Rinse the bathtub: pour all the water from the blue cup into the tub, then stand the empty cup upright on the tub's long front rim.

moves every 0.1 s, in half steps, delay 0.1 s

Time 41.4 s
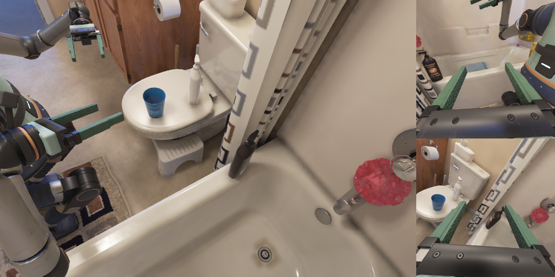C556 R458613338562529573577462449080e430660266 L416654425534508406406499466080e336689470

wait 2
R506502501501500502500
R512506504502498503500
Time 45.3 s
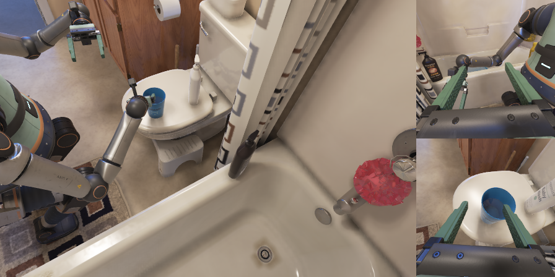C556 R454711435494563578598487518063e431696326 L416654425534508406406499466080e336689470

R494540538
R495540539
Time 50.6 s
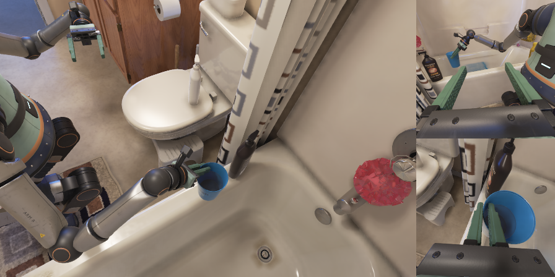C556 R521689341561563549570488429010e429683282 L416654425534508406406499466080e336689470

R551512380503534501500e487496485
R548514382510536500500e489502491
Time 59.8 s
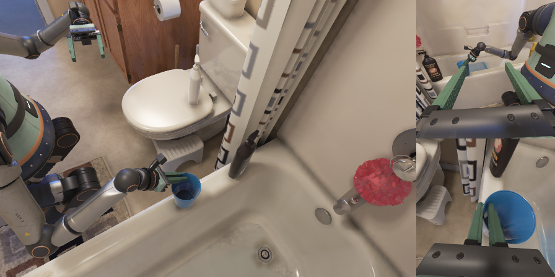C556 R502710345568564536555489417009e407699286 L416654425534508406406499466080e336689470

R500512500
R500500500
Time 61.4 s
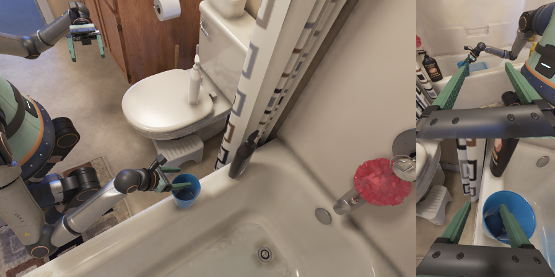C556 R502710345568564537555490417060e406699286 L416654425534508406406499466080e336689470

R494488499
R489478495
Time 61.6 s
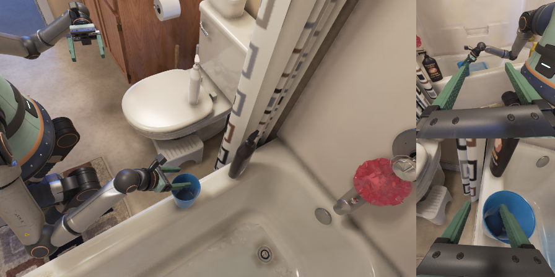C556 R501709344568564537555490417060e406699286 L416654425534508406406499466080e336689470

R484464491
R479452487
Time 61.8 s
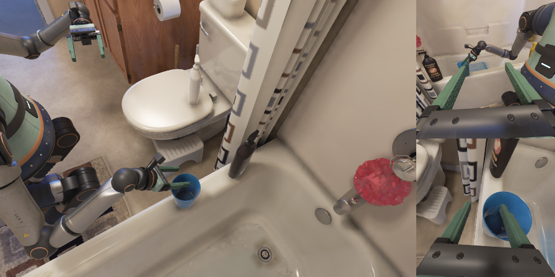C556 R500706344567564537555490417060e406699285 L416654425534508406406499466080e336689470

R473440485
R472432483
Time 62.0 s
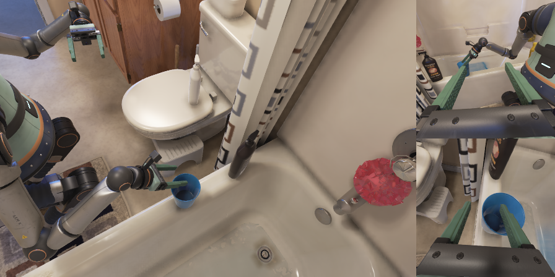C556 R498701342568564537555490417060e407698284 L416654425534508406406499466080e336689470

R473434485
R478444489
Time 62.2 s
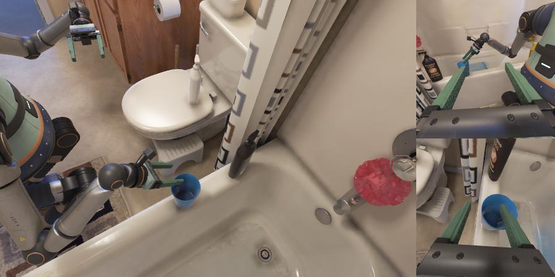C556 R494693340568564537555490417060e408696282 L416654425534508406406499466080e336689470

R483458492
R488474493
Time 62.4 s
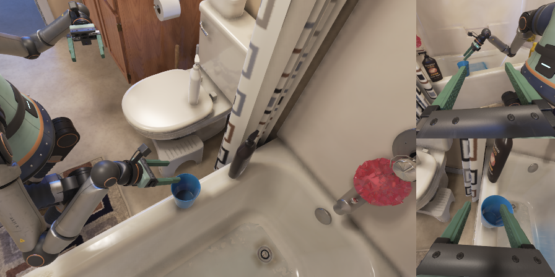C556 R492687339568564537555489417060e410694280 L416654425534508406406499466080e336689470

R495490496
hold
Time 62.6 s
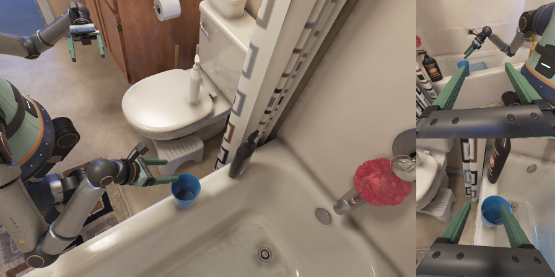C556 R491685339568564537555490417060e411693280 L416654425534508406406499466080e336689470

hold
hold
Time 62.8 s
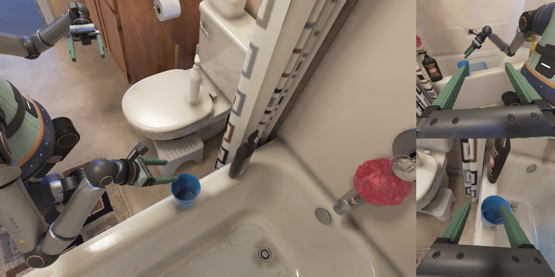C556 R491685339567564537555490417060e411693279 L416654425534508406406499466080e336689470

hold
hold
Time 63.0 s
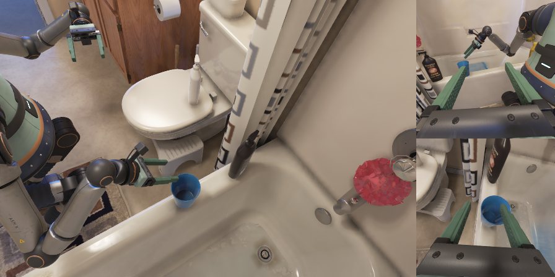C556 R491685339567564537555490417060e411693279 L416654425534508406406499466080e336689470

hold
hold
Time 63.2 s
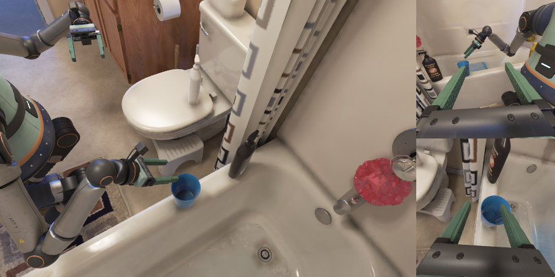C556 R491685339567564537555490417060e411693279 L416654425534508406406499466080e336689470

hold
hold
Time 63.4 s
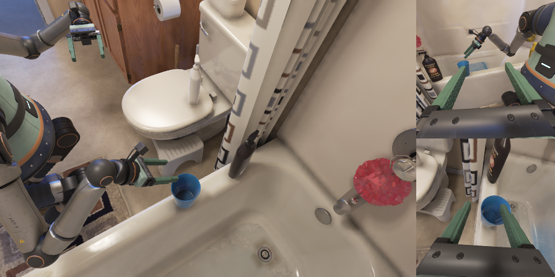C556 R491685339567564537555490417060e411693279 L416654425534508406406499466080e336689470

hold
hold
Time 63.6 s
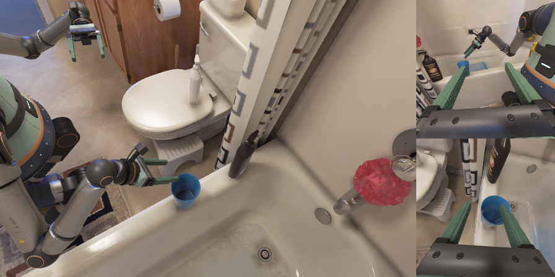C556 R491685339567564537555490417060e411693279 L416654425534508406406499466080e336689470

hold
hold
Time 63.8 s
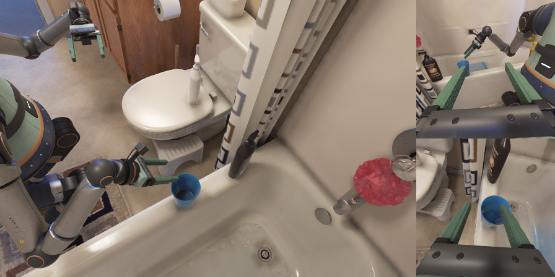C556 R491685339567564537555490417060e411693279 L416654425534508406406499466080e336689470

hold
hold
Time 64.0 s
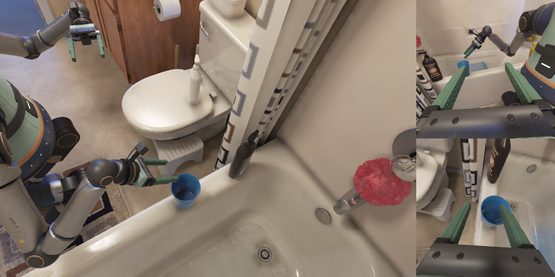C556 R491685339567564537555490417060e411693279 L416654425534508406406499466080e336689470

done
